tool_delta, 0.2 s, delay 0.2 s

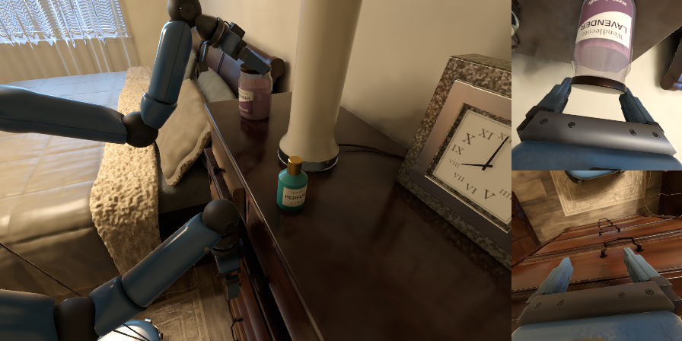R -69 616 357, 0 100 0, -34 0 94, 94. L 2 193 749, 74 60 31, -39 0 92, 88. Camera 1628, 0 61 80, 100 -1 0

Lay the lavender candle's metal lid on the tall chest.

R500500500500500500500 L495500496500500500487
